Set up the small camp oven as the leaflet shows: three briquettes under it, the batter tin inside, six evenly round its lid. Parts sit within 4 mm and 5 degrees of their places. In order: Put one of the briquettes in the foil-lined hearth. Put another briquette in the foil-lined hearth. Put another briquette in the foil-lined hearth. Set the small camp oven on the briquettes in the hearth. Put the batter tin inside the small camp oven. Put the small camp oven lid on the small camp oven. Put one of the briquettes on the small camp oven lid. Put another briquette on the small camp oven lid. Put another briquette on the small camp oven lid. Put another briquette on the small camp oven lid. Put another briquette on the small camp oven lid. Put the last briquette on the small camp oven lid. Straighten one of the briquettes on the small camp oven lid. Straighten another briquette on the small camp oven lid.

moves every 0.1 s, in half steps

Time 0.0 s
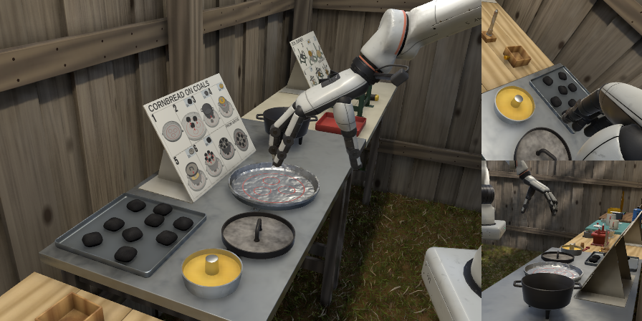C525 R541599464501600500400501510136t521485675i530648677m506649678r482650673l460647646e632497389

hold
Ri499500500m500498500
Ri497500500m500473498r500485502l500497502
Ri494500500m501437479r501441491l502469509
Ri493500499m502423446r502416458l509424494
Rm503445439r503429424l511414454
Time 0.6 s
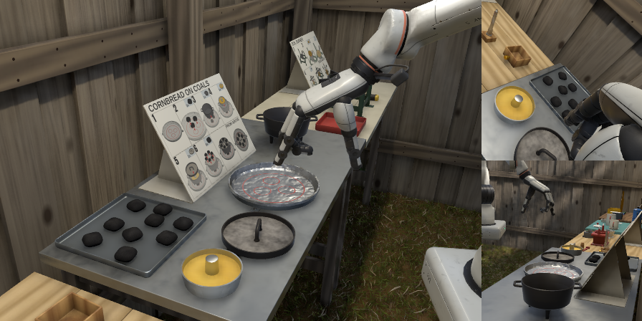C525 R541599464501600500400501510104t521484675i523646677m507573640r484573647l466588650e632497389

Rm502477457r501468434l507445436
Rr501494465l501486451
Rm500498491l499502478
R500500500m500500493r501500498l500502493
Rl501500497 B501496500
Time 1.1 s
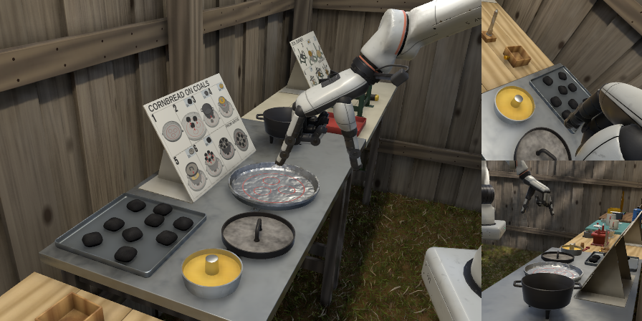C525 R541599464501600500400501510097t521484675i522643678m509562606r486556595l469556587e632497389

Rl501500498 B503486500
Rl501500498 B506473500
B509460500
B511450500
B513444500
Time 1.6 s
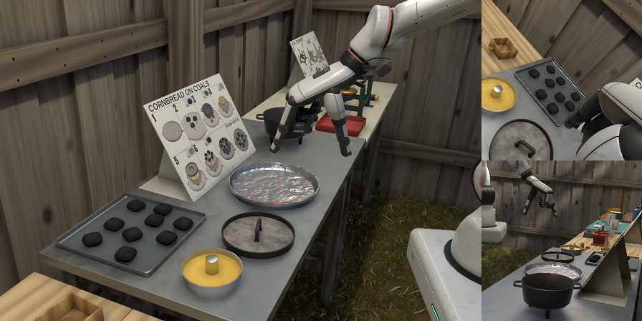C525 R539599484501600500400501510097t521484675i522643678m509562605r486557594l470556585e630497405

B514441500
B513443500
B512446500
B510454500
B508464500
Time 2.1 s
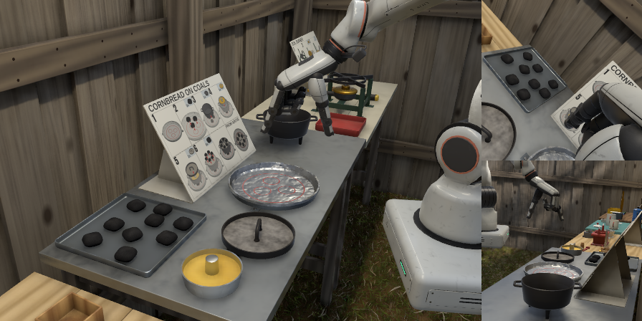C525 R535599513501600499400501510097t521484675i522643678m509562605r486557594l470556585e625497435

B505477500
B502491500
hold
hold
hold
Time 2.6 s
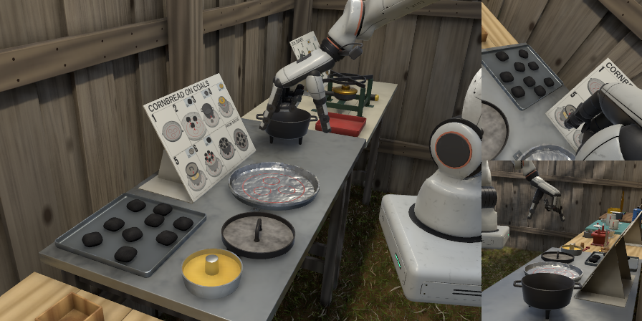C525 R535599516501600500400501510097t521484675i522643678m509562605r486557594l470556585e625497441

hold
R481502489500492500500t500505501i500496500
R457504476500482500500t500511501i500491500
R436506465500474500500t500514501i500492499
R424506456499468502500t500513500i500494498
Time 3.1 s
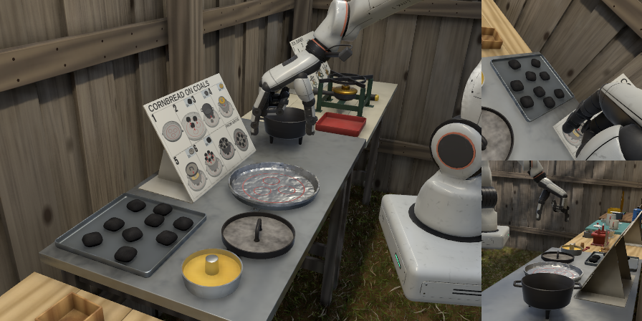C525 R524600511501600500400501495079t522497677i522633678m509562605r486557594l470556585e622496447

R414506450499466502500t500512500i500493499
R412508450499464502500t500513500i500488500
R410508449499462504500t500513500i500487500
R410508449497464503500t500512500i500487500
R410506449497464503500t500510499i499487492
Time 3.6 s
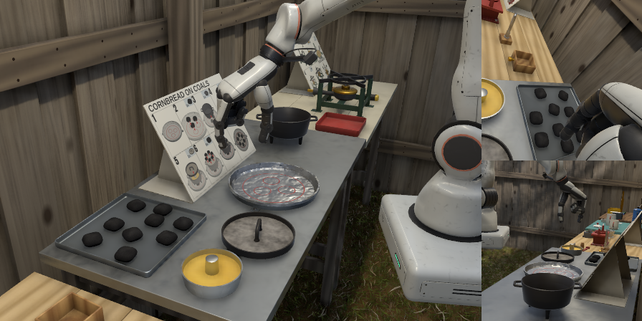C525 R500602498502600500408502461051t522516676i522615678m509562605r486557594l470556585e607496461

R410508449499464504500t500509494i500488486
R412508450499464504500t500510486i501490481
R412508450497462503500t501508484i501497491
R412506450497462503500t500503492i501498494
R412506450499464504500t501504492i500501502
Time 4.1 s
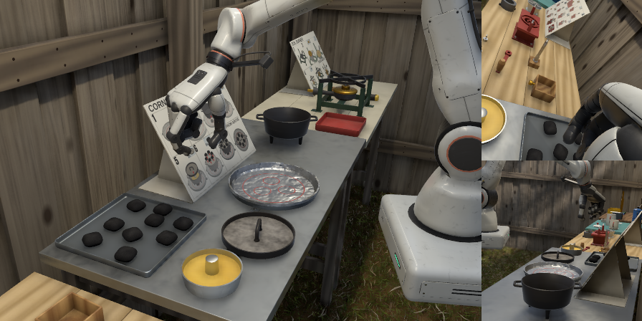C525 R478604486502600500425502434032t522529661i523603660m509562605r486557594l470556585e585502470

R414506450499466504500t501503496i501498497
R419506454499468504500t502501496i500499498
R435506462497472503500t501500499
R452504473497480503500t500500499
R476500485499490504500
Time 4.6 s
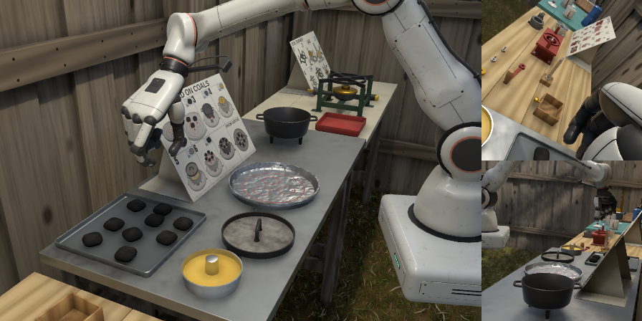C525 R457607474501600500447501415029t524531656i523601657m509562605r486557594l470556585e564513473

R493498495t499500499
hold
hold
hold
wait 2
R504496501
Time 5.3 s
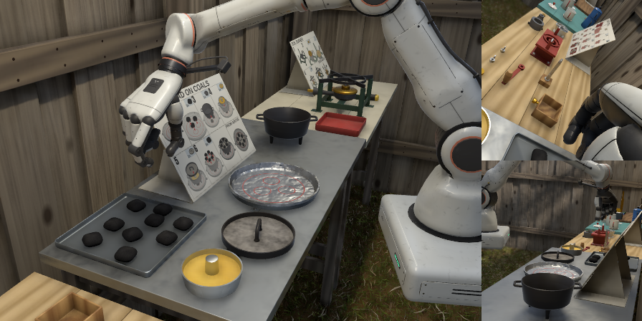C525 R457607474500600500447500415029t523531655i523601657m509562605r486557594l470556585e564513473

hold
hold
hold
R503500499
R502508501e497512501
R502520501e497526501
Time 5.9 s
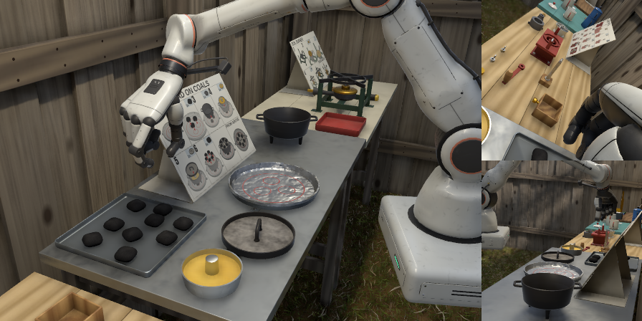C525 R457608474500600500447500415029t523531655i523601657m509562605r486557594l470556585e564514473

R502534501e498538499
R503542499e498542499
R503550499e497544501
R502548501e497544501
R502542501e497544501
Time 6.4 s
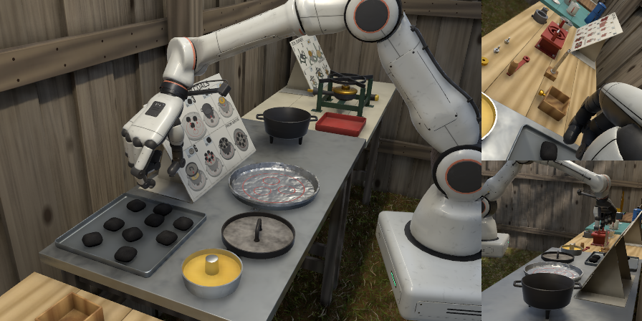C525 R457621474500600500447500415029t523531655i523601657m509562605r486557594l470556585e563525473

R502542501e497544501
R503540499e500542500
R503538499e500542500
R502538501e500544500
R502544501e497544501
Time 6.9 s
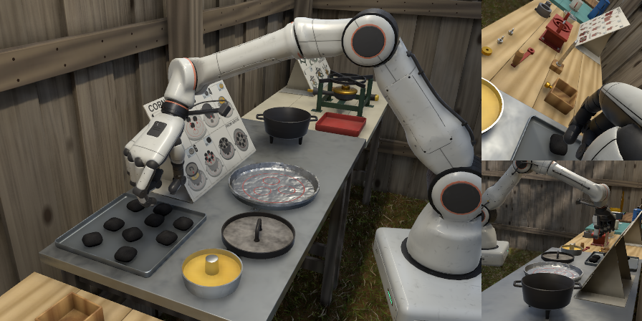C525 R457632474500600500447500415029t523531655i523601657m509562605r486557594l470556585e564537473

R502540501e497542501
R502540501e497542501
R502538501e500542500
R503538499e500542500
R503538499e500542500
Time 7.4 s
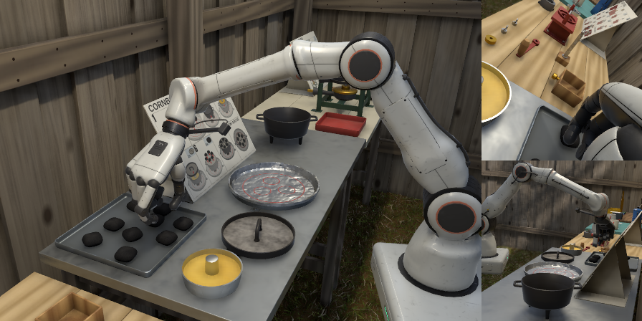C525 R457643474500600500447500415029t523531655i523601657m509562605r486557594l470556585e563548473

R502540501e498544499
R502538501e500544500
R502528501e502540501
R503514499e500526500
hold
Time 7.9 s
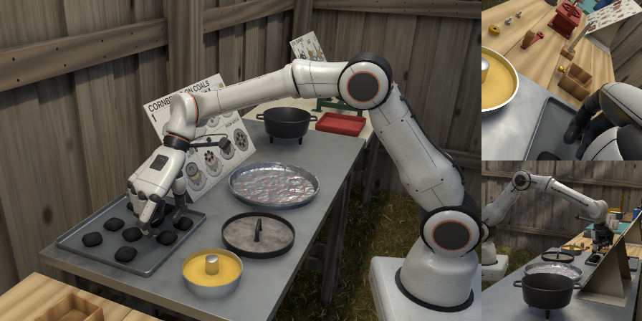C525 R457651474500600500447500415029t523531655i523601657m509562605r486557594l470556585e564558473

R500498500
hold
hold
hold
R502516501500498500500
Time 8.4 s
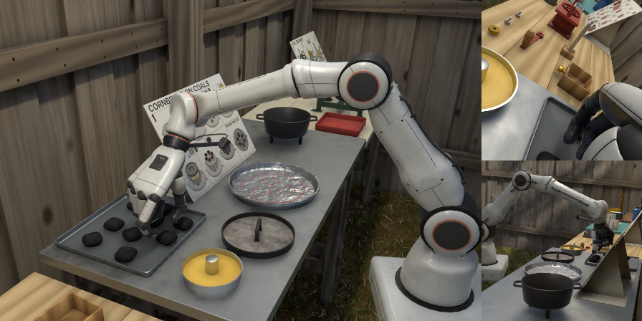C525 R457651474500600500447500415029t523531655i523601657m509562605r486557594l470556585e564558473

R502530501
R502532501
R503522499
R497516490
R490512480
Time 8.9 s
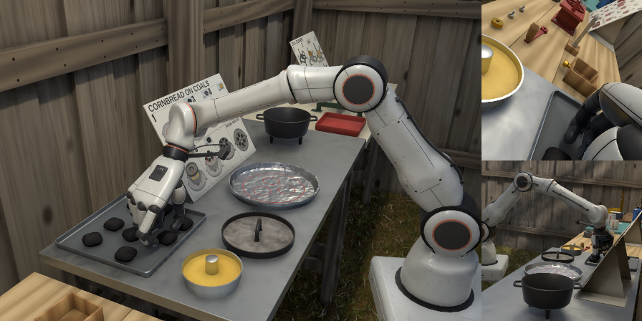C525 R456658473501600500448500415030t523530655i523601657m509562605r486557594l470556585e562560473

R486516474
R486518474
R493520483t500502500
R499518496
R502506501
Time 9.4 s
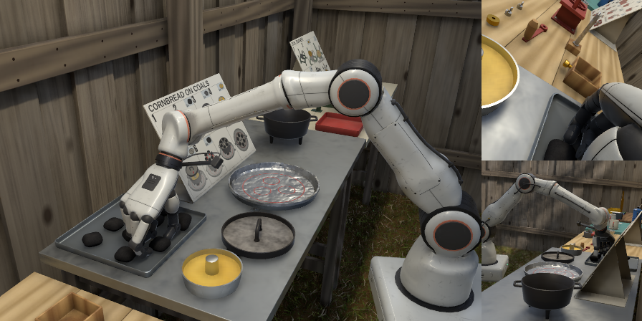C525 R453661469501600500448500415028t523532655i523601656m509562605r486557594l470556585e559561472

Rt500499500
Ri499501501
hold
R504504501500498500500i499502502
R504502499500490500500t500499501
R506500496500482500500
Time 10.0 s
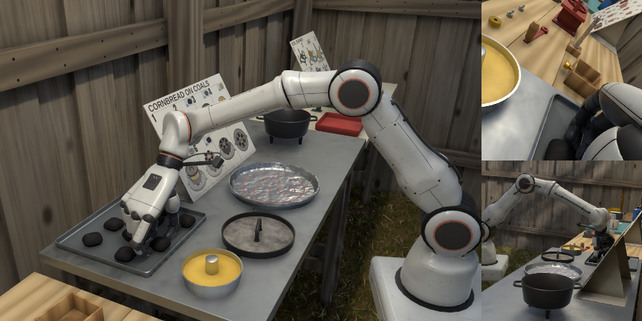C525 R453661469500600499450499413029t523531655i523601657m509562605r486557594l470556585e559562472

R506504496502486501500
R505506498i500502501
R504508499501498498500t500501500
Rt501503499i500498500
Rt501505499i501495500
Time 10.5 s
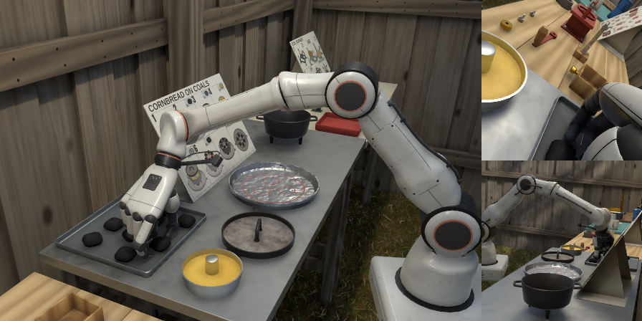C525 R454661468500600499456499410029t523532655i523602657m509562605r486557594l470556585e558563473

hold
Ri501495500
Ri500499500
Rt500503499i500498499m500500498r500501498l500500498
Rt500505499i500496499m500500495r500500496l501500496
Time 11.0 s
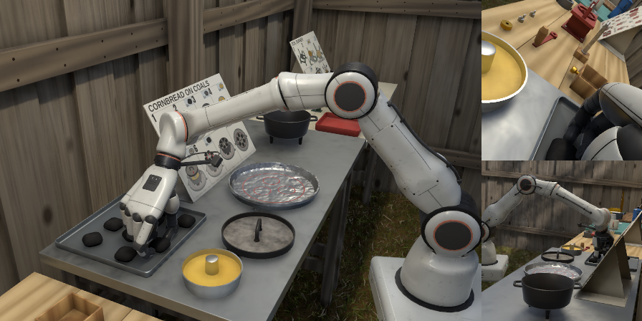C525 R454661468500600499456499410024t523535655i524598656m509562605r486557594l470556584e557563473

R502504501r500500496
Rt501504499m500500495r500500496l501501496
Rm500500496r500500496l501501496
Rm500500496r500500496
R502502501m501500496r500501496l500501497
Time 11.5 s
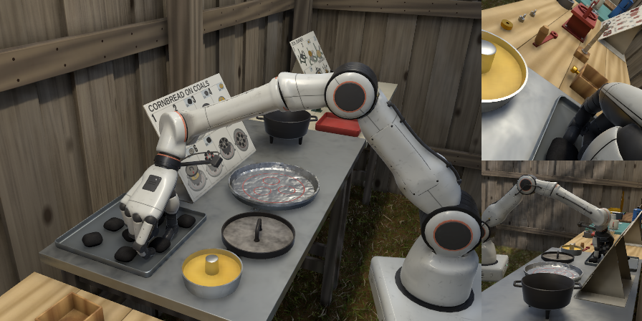C525 R454661468500600499456499410022t524536654i524598655m509562597r486557587l470557578e557563473

R502492501m501500496r500501496l500501497
R502478501m500500496r500501496l500501497
R502464501m500500496r500501496l500501497
R502456501
R503460499m500501497r499502498l500501498
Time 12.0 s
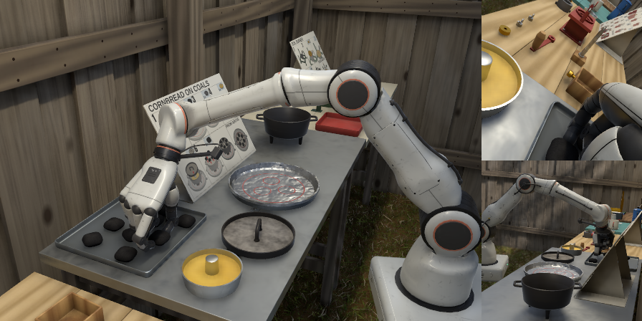C525 R454655468500600500456500410022t524536654i524598656m509562591r486558581l469559574e559562472

R503466499
R502480501
R502492501m500501499r500502499
hold
hold
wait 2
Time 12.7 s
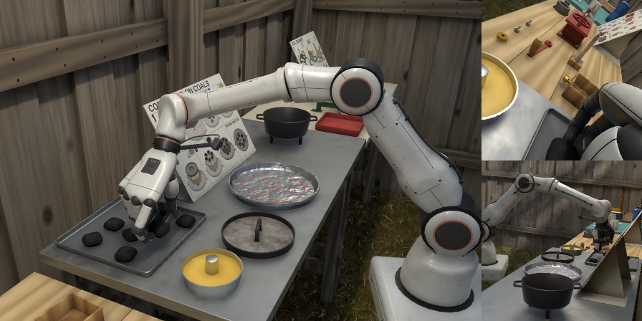C525 R454651468500600500456500410023t524536654i524598656m509564589r486561580l469559572e560561472

R518498515500510500500
R535498532500520500500
R553496548500526500500
R563496556500532500500
R569498563500536500500
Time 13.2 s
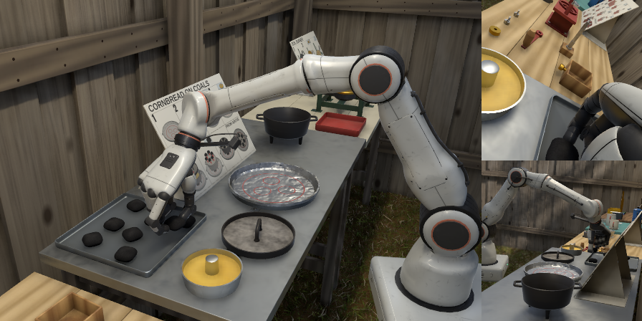C525 R464651477500600499440500420023t524536654i524598656m509564589r486561580l469559572e571553472

R571498563500536500500
R571498563501536498500
R569498563503536499500
R569498563503536499500
R571498563501536498500
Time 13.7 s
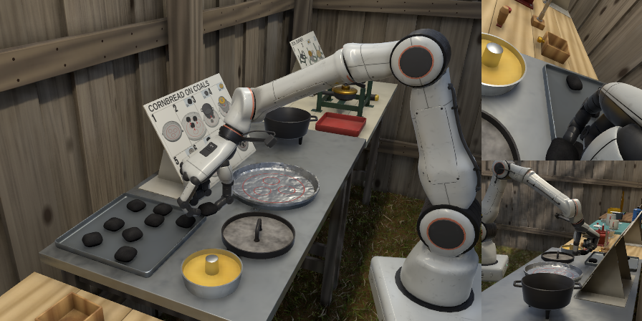C525 R483651495500600499416499446023t524536654i524598656m509564589r486561580l469559572e590545470

R569498563501536498500
R569498563503536499500
R569498563503534499500
R569498563503534497500
R569498563501536496500
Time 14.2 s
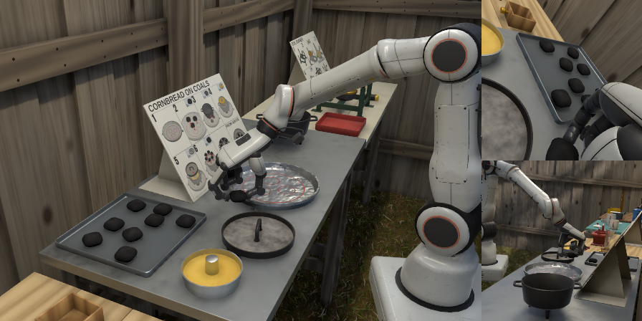C525 R502650511499600499403499477023t524536654i524598656m509564589r486561580l469559572e604541464

R569498563501536498500
R569498563503536499500
R568498565503536497500
R568498565503536497500
R567500562501534496500
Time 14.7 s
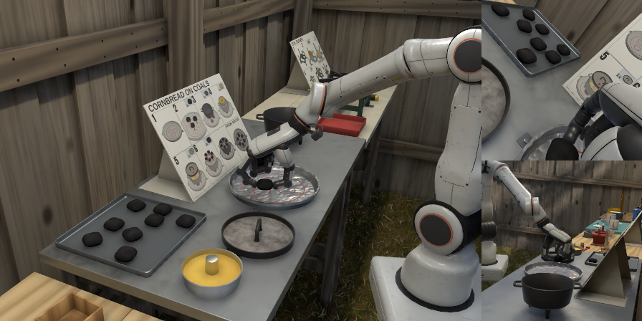C525 R521650528499600499401499512023t524536654i524598656m509564589r486561580l469559572e613540458

R567500562501534496500
R563502561503534497500
R553508548503528497500
R540514537501522496500
R520510522
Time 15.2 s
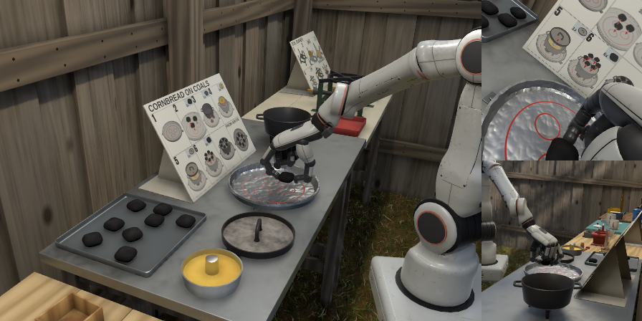C525 R536652542499600499408500540023t524536654i524598656m509564589r486561580l469559572e615540455

R506502506
R500498500503500499500
R498498499503500499500
hold
hold
